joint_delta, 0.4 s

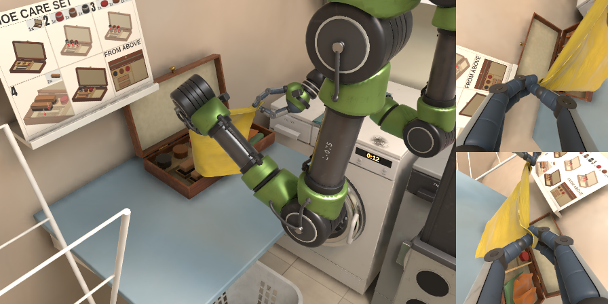R joints 10 -12 118 47 -96 -25, 500 -102 1165, 71 67 -20, 50 -30 81, 0, tips 0 -3 143, 12 1 147, -12 1 146. L joints 3 -1 126 32 -105 -7, 555 115 1226, 78 -51 -36, -50 -18 -85, 0, tips 0 0 143, 12 0 144, -12 -8 147. Torso joints 839. Base. Camera -179 808 1815, 53 -61 -59, -75 -66 -1

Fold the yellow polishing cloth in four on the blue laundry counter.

R459544552331454521500t500526483i500475484m500477486 L498457493447535388500t500475483i500518489m500525487 B500500500
